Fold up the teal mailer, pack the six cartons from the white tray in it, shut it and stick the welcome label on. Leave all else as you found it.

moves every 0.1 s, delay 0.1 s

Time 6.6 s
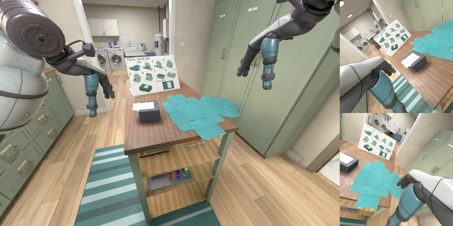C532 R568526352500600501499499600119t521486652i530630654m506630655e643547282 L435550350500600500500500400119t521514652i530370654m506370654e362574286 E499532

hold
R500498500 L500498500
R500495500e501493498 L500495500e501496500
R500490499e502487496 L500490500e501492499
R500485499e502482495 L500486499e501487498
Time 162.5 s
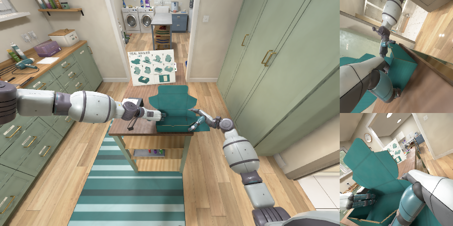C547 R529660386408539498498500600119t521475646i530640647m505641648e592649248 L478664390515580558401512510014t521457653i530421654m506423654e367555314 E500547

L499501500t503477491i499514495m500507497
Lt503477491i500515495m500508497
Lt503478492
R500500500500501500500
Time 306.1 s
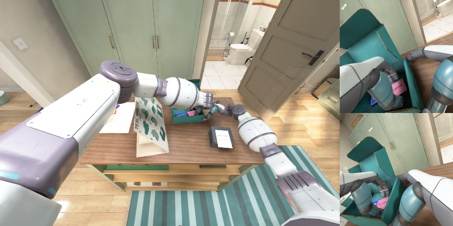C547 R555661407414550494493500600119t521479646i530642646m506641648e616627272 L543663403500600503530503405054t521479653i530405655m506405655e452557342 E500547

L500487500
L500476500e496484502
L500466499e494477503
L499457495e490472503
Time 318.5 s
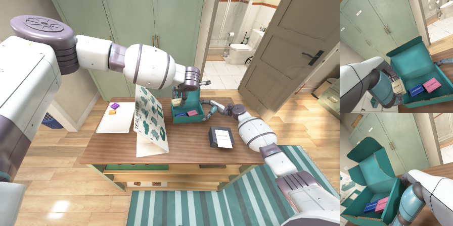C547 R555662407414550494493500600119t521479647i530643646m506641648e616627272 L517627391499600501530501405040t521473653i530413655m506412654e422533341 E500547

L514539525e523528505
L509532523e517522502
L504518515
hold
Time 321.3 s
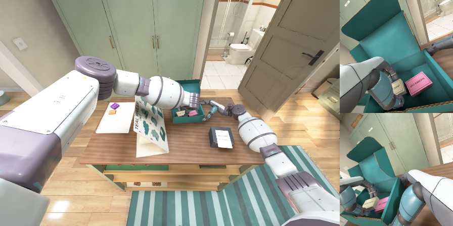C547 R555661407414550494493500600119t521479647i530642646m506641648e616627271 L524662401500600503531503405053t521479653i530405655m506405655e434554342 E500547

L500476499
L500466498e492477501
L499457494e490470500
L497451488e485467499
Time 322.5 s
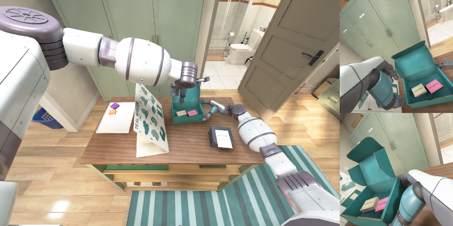C547 R555661407414550494493500600119t521479647i530643646m506641648e616627272 L508611387500600503528503404053t521479653i530405655m506405655e405519335 E500547

L458460500499507500500t500501500i500499500m500499500e452477475
L455464501499507500500e450481472
L452468501499508500500t500502500m500499500e449486469
L450471501500509500500i500499500m500499500e448490465
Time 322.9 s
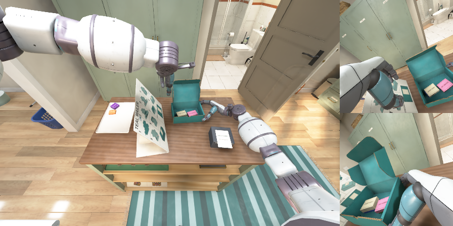C547 R555661407414550494493500600119t521479647i530643646m506641648e616627271 L490595387500600503518503402054t521479653i530405655m506405655e384511324 E500547

L447476501500509500500e448495462
L446480502499510500500e450500461
L445484503499510500500t500501500i500499500m500499500e453504460
L444489505499510500500e455508459
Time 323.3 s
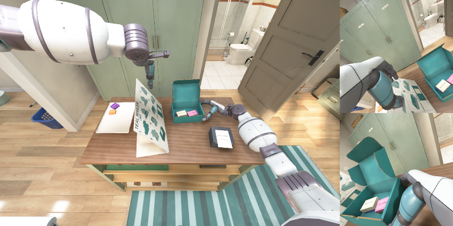C547 R555661407414550494493500600119t521479647i530643646m506641648e616627272 L469585389500600502504502400056t521480653i530404655m505404655e364511308 E500547

L444491507500511500500t500501500i500498500m500498500e460509459
L443497508500511500500t500501500i500499500m500499500e464512461
L443502510500511500500t500502500i500499500m500499500e469514464
L444507512500510499500e474517469
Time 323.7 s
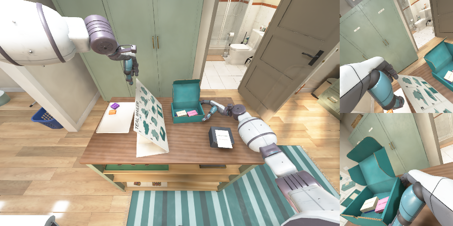C547 R555661407414550494493500600119t521479647i530643646m506641648e616627272 L445582392500600503488503401058t521481653i530403655m505402655e348516292 E500547

L446510515500511499500i500499500m500499500e479515473
L447516516500511500500e484515479
L449519518500510500500
L452524520500510500500
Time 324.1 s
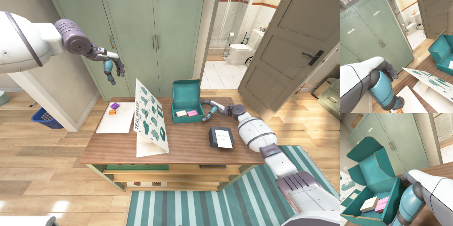C547 R555661407414550494493500600119t521479647i530642646m506641648e616627272 L423587398501600502473502404060t521483653i530402655m505401655e341522283 E500547

L455529521500510500500
L459533523500509500500
L464538524500508500500e503514509
L470542524501508501500e507515515
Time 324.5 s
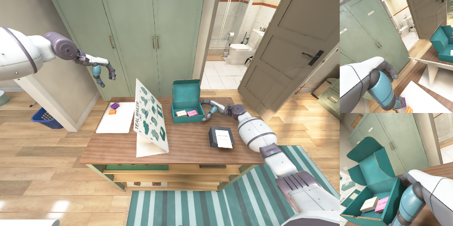C547 R555661407414550494493500600119t521479647i530642646m506641648e616627272 L405600408502600501460502409060t521483653i530402655m505401655e341529284 E500547

L476545524501508501500e509519518
L481546524501507500500e512523520
L484551522500505500500e514526522
L488551521501504500500e515527521
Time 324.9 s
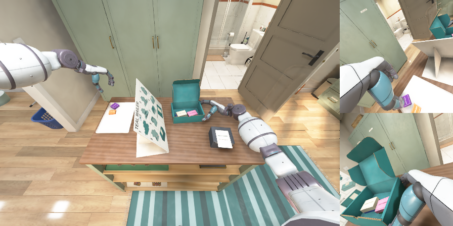C547 R555662407414550494493500600119t521479647i530643646m506641648e616627272 L395619418502600501450502413060t521483653i530402655m505401655e346538292 E500547

L491554518e515528520
L493555515e515529518
L496552511501500501500
L499546507
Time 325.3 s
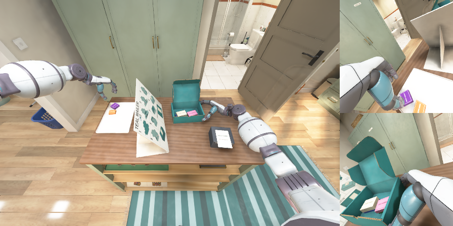C547 R555661407414550494493500600119t521479647i530643646m506641648e616627272 L392641425502600501448502415061t521483653i530402655m505401655e352550300 E500547

L500534503
L500516500
L500503500
hold
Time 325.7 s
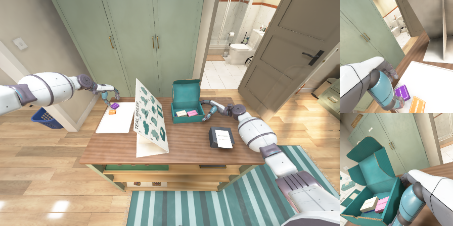C547 R555661407414550494493500600119t521479647i530642646m506641648e616627271 L391653426502600502448502415061t521483653i530402655m505401655e355556301 E500547

hold
hold
L499512500500502500500
L498524499500503500500
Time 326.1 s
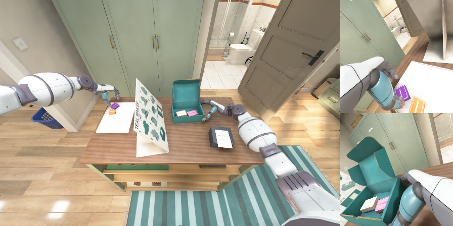C547 R555661407414550494493500600119t521479647i530642646m506641648e616627272 L392653426502600502448503415061t521483653i530402655m505401655e354556302 E500547

L498529498e507516505
L499522500500501500500
L499515501
L500514499
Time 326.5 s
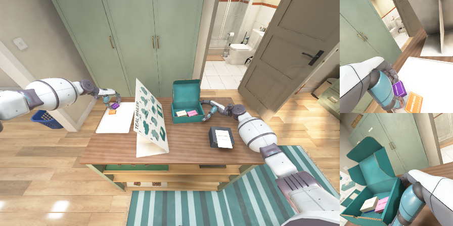C547 R555661407414550494493500600119t521479647i530642646m506641648e616627271 L391662426502600502445503416061t521483653i530402655m505401655e357561303 E500547

L500508500
hold
hold
Lt500498500i500502500m500502500
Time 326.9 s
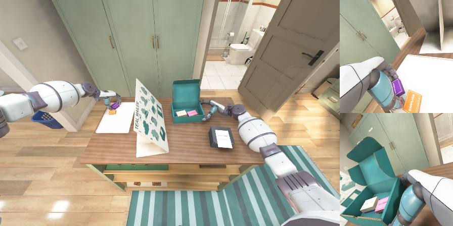C547 R555661407414550494493500600119t521479647i530642646m506641648e616627272 L391666426502600502445503416060t521483653i530402655m505402655e358564304 E500547

Li500501500m500501500
L500500501t500495500i500503500m500502500
Lt500491499i500506499m500503499
Lt501488499i500508499m500504499
Lt501489498i500508499m500505499
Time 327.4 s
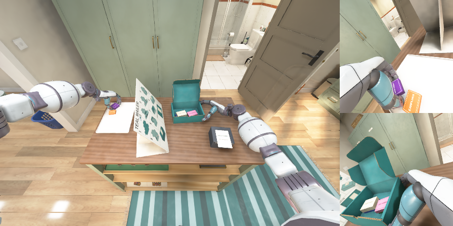C547 R555661407414550494493500600119t521479647i530642646m506641648e616627272 L391666426502600502445502417053t521478653i530405655m506404654e358564304 E500547

Lt500504501i500499501m500500501
Lt500501500i500501500
Lt500496500i500503500m500501500
Lt501489499i499507499m500503499
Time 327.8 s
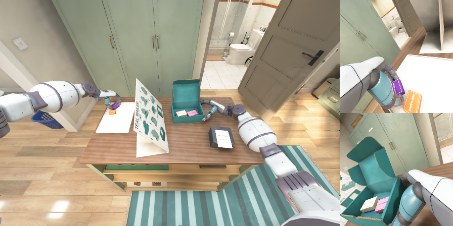C547 R555661407414550494493500600119t521479647i530642646m506641648e616627272 L391666426502600502445502416049t521476653i530407655m505406655e358564304 E500547

Lt501489498
Lt501489498i500508498m500504499
hold
Li500509499
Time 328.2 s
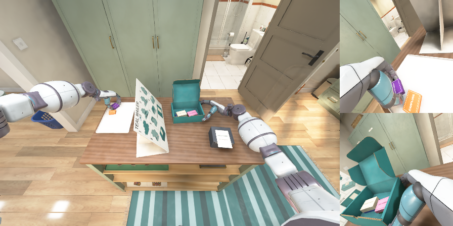C547 R555661407414550494493500600119t521479647i530642646m506641648e616627272 L391666426502600502445502416045t522473653i530408654m505407654e358564304 E500547

hold
Lt500489498
hold
L500499500
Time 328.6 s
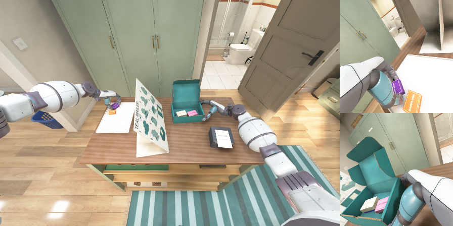C547 R555661407414550494493500600119t521479647i530642646m506641648e616627272 L391666426502600502445502416045t521474653i530408655m505407654e358564304 E500547

L500495500
L500488500
L500477500
L501467499e491478496
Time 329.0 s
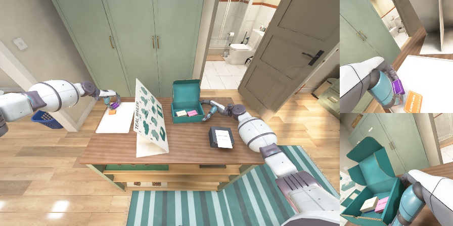C547 R555661407414550494493500600119t521479647i530642646m506641648e616627272 L391663426502600502445502417045t521474653i530408655m505407654e357561303 E500547

L501455497e488471493
L501447495e485469489
L501443493500499500500e484468486
L502445489499498500500e484468484
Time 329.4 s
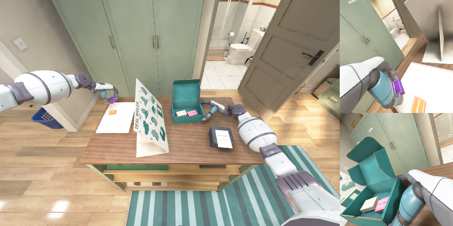C547 R555661407414550494493500600119t521479647i530642646m506641648e616627272 L391643425501600502445503416045t521474653i530408655m505407654e351549298 E500547

L503443486499496499500e484468481
L506444483499495499500e485470479
L509446481500494500500e486471478
L513449479500493500500e487474479
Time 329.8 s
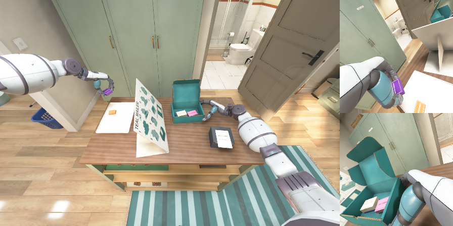C547 R555661407414550494493500600119t521479647i530642646m506641648e616627272 L393623420502600502449503414045t521474653i530408655m505407654e346539292 E500547

L519452478499492500500e489476480
L525454478499492499500e492479484
L532458478499492500500e495480488
L538464478499492500500e498483493
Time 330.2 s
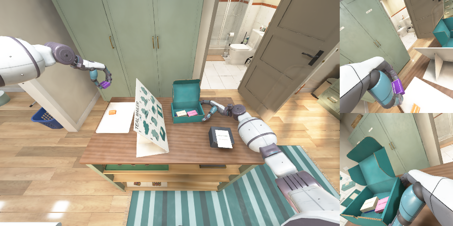C547 R555661407413550494493500600119t521479647i530642646m506641648e616627272 L401601410501600503461503408045t521474653i530408655m505407654e340527282 E500547

L544469480499492500500e502485500
L547472482500491500500e505484505
L551478483500491500500e509483511
L553483484499490500500e513485517
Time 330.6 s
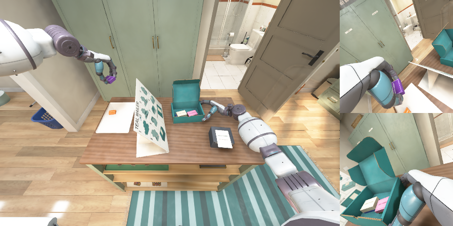C547 R555661407414550494493500600119t521479647i530643646m506641648e616627271 L419588401501600503473503404045t521474653i530408655m505407654e342520283 E500547

L555485485499490500500e517484521
L555490487500490500500e521484526
L556494489500491500500e525484530
L557498491500491500500e530486534
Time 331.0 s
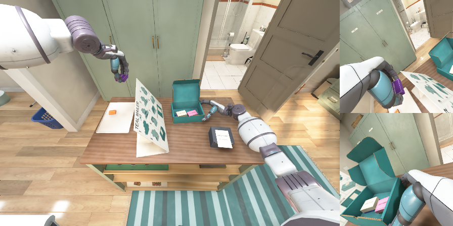C547 R555661407414550494493500600119t521479647i530643646m506641648e616627272 L442583395501600503487503401045t521474653i530408655m505407654e350514294 E500547

L557500493500490500500e535486537
L557507494500490500500e539489539
L556514495499491500500e543494540
L556514497500491500500e546495539
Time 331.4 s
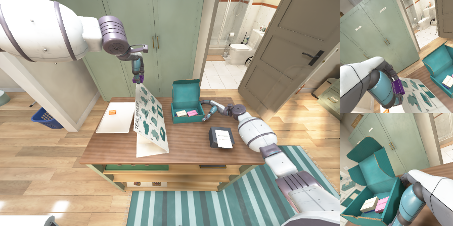C547 R555661406414550494493500600119t521479647i530643646m506641648e616627271 L465585391500600502501502400045t521474653i530408655m505407654e366509310 E500547

L554518498500491500500e549498538
L553523498500491500500e551504537
L552524499500492500500e552507534
L551525500501492501500t502489499e554509532
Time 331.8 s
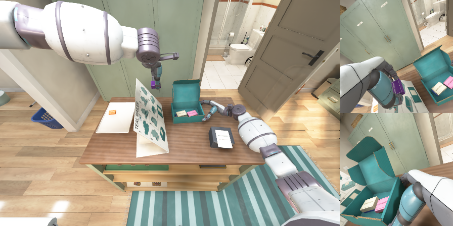C547 R555661407414550494493500600119t521479647i530643646m506641648e616627272 L488593390500600502514502401045t521474653i530408655m505407654e387510325 E500547

L550529499501493501500e554513530
L550530499501493500500e553516526
L548530500500494500500e553518523
L547532501500495500500e552521519
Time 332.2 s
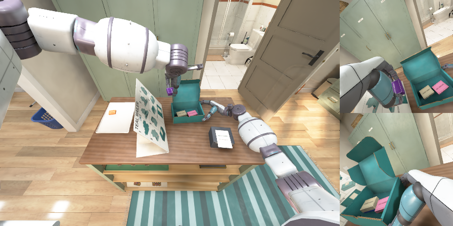C547 R555661407414550494493500600119t521479647i530643646m506641648e616627272 L508605389500600502525502403045t522474653i530408655m505407654e410516336 E500547

L545536503500496500500e551524517
L544536506501497500500e549525514
L541538509501498500500e546528511
L538540512e543530508
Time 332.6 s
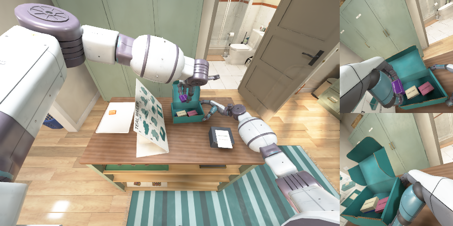C547 R555661407414550494493500600119t521479647i530643646m506641648e616627271 L527619391499600502530502405045t522474653i530408655m505407654e431527342 E500547

L533541517e540530504
L528542521e536532502
L520538524e529529501
L513533523e521525500
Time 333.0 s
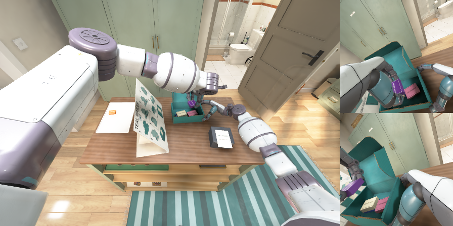C547 R555661407414550494493500600119t521479647i530643646m506641648e616627272 L541636398499600501531502405045t522474653i530408655m505407654e447540343 E500547

L505519515
hold
L498499501
hold
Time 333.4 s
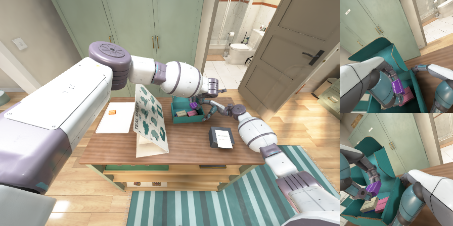C547 R555661407414550494493500600119t521479647i530643646m506641648e616626271 L544643403499600502531502405045t522474653i530408655m505407654e450544343 E500547

hold
hold
L500500501
L500500501
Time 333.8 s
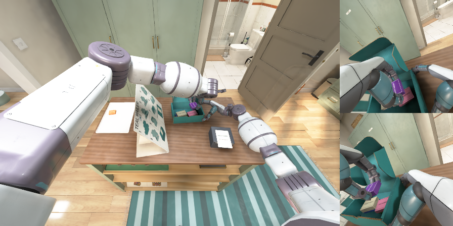C547 R555661407414550494493500600119t521479647i530643646m506641648e616627271 L543643403500600502531502405045t522474653i530408655m505407654e449544343 E500547

hold
hold
L499516500
L499531499t500489497m500503500
